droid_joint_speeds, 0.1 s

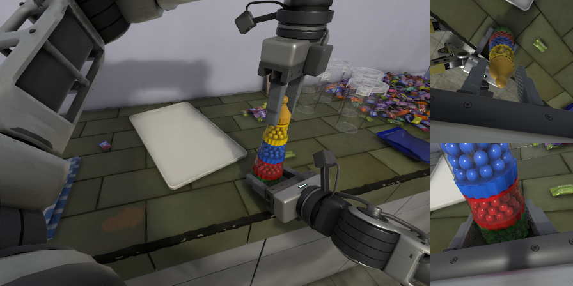R joints 67 25 -92 112 10 -32 -117, 433 129 26, 47 82 -33, 87 -50 0, 68. L joints 119 33 -96 94 115 -98 -39, 431 125 187, 0 0 -100, 98 -19 0, 45. Torso joints 239. Base. Head 34 38. Camera 111 49 355, 65 45 -61, 57 -83 0

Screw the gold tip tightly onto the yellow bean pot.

[0.00, 0.00, 0.00, -0.01, 0.00, 0.01, 0.00, 0.43, 0.12, -0.10, -0.20, -0.10, 0.14, 0.04, 1.80, 0.63, 0.000, 0.000, 0.000, 0.00, 0.00, 0.00]
